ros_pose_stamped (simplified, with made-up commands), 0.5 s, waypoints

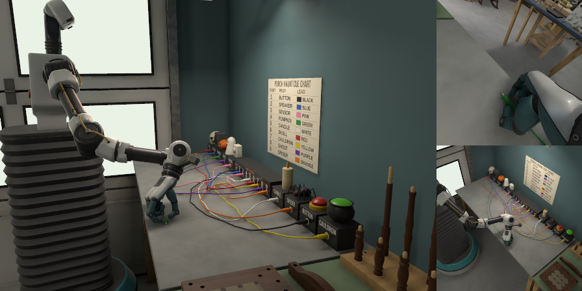R 270 -682 3, 7 -23 -97, -95 -30 0, 12, tips 18 28 106, 18 66 108, 6 44 74, -10 40 66, -21 39 59. Base. Camera 22 -1608 419, 41 89 -19, 91 -42 -2
pose: {position: {x: 0.2702, y: -0.6822, z: 0.0029}, orientation: {x: 0.800, y: -0.588, z: 0.098, w: 0.073}}
gripper: {position: 0.0125}
thumb: {thumb_x: 0.0177, thumb_y: 0.0276, thumb_z: 0.1064}
index: {index_x: 0.0175, index_y: 0.0663, index_z: 0.1079}
middle: {middle_x: 0.0064, middle_y: 0.0437, middle_z: 0.0743}
ring: {ring_x: -0.0097, ring_y: 0.0401, ring_z: 0.0657}
little: {little_x: -0.0215, little_y: 0.0389, little_z: 0.0593}
base: {forward: 0.0000, left: 0.0000, turn_left: 0.000}

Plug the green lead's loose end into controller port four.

pose: {position: {x: 0.2711, y: -0.6820, z: -0.0072}, orientation: {x: 0.800, y: -0.588, z: 0.099, w: 0.073}}
thumb: {thumb_x: 0.0178, thumb_y: 0.0274, thumb_z: 0.1064}
index: {index_x: 0.0175, index_y: 0.0664, index_z: 0.1078}
middle: {middle_x: 0.0064, middle_y: 0.0437, middle_z: 0.0744}
ring: {ring_x: -0.0098, ring_y: 0.0400, ring_z: 0.0656}
little: {little_x: -0.0210, little_y: 0.0389, little_z: 0.0586}
